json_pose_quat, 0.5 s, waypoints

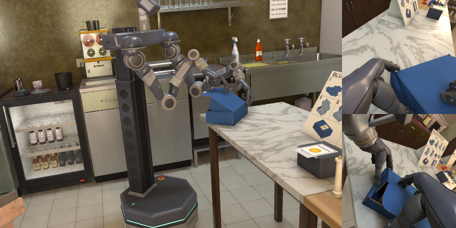R 442 56 961, 9 -1 -100, 99 -7 9, 95, tips 15 -8 124, 24 101 125, 6 102 126, -10 40 66, -21 39 60. L 554 100 895, -24 -61 -75, -97 19 16, 95, tips 15 8 124, 24 -102 125, 6 -101 126, -10 -41 66, -21 -39 59. Base. Camera 1030 -1554 1335, -47 84 -28, 88 47 -8
{"right": {"position": [0.442, 0.056, 0.961], "rotation": [0.033, 0.730, 0.683, 0.029], "gripper": 0.095, "thumb": [0.015, -0.008, 0.124], "index": [0.024, 0.101, 0.125], "middle": [0.006, 0.102, 0.126], "ring": [-0.010, 0.040, 0.066], "little": [-0.021, 0.039, 0.060]}, "left": {"position": [0.554, 0.100, 0.895], "rotation": [0.315, 0.618, -0.702, 0.160], "gripper": 0.095, "thumb": [0.015, 0.008, 0.124], "index": [0.024, -0.102, 0.125], "middle": [0.006, -0.101, 0.126], "ring": [-0.010, -0.041, 0.066], "little": [-0.021, -0.039, 0.059]}, "base": [0.000, 0.000, 0.000]}

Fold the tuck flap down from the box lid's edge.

{"right": {"position": [0.453, 0.055, 0.960], "rotation": [0.019, 0.730, 0.683, 0.020], "index": [0.024, 0.101, 0.126], "middle": [0.006, 0.102, 0.125], "ring": [-0.010, 0.040, 0.065], "little": [-0.021, 0.040, 0.060]}, "left": {"position": [0.553, 0.099, 0.884], "rotation": [0.314, 0.621, -0.699, 0.162], "gripper": 0.094, "thumb": [0.015, 0.008, 0.125], "index": [0.024, -0.102, 0.126], "little": [-0.021, -0.039, 0.058]}, "base": [0.000, -0.001, 0.000]}
